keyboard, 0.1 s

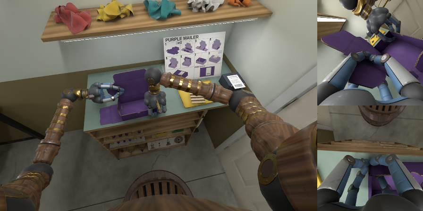R -15 763 445, 3 99 -10, -87 8 49, 11, tips 0 -14 174, 16 -3 172, 1 17 173, -14 -3 172. L -222 662 526, 98 9 18, 18 7 -98, 0, tips 0 6 177, 12 4 180, 10 -12 178, -2 -10 172. Base. Head -7 57. Camera 1644, 0 84 54, 100 0 0

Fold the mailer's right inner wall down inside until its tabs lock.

R> f1 s1 z2 thumb 0 -1 1 index 2 0 1 middle 0 1 1 ring -2 0 1
